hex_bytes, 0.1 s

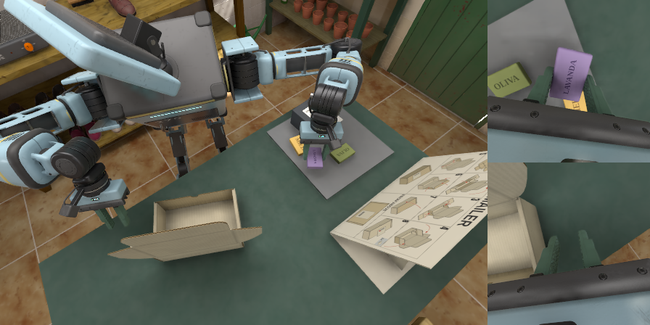R -374 614 180, 7 90 -42, -99 0 -15, 31. L 179 668 395, -1 98 -19, -100 0 7, 46. Base. Camera 734, -6 87 49, 100 7 0

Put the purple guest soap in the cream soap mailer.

800800800800800800B8F8A28F47DF8058017E49C2800800800
